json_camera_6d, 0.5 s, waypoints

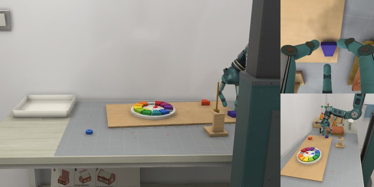R 388 44 1451, -1 96 27, 93 11 -35, 55, tips 0 -27 154, 27 16 154, -43 25 153. Base. Camera 497, 1 -96 -28
{"arm": {"position": [0.388, 0.044, 1.451], "rotation": [0.370, -0.251, 0.895, 0.929, 0.110, -0.353], "gripper": 0.055, "thumb": [0.000, -0.027, 0.154], "index": [0.027, 0.016, 0.154], "middle": [-0.043, 0.025, 0.153]}, "base": [0.000, 0.000, 0.000]}

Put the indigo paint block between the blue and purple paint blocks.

{"arm": {"position": [0.388, 0.044, 1.451], "rotation": [0.370, -0.251, 0.895, 0.929, 0.111, -0.353], "gripper": 0.043, "thumb": [0.000, -0.018, 0.152], "index": [0.017, 0.010, 0.153], "middle": [-0.044, 0.026, 0.153]}, "base": [0.000, 0.000, 0.000]}
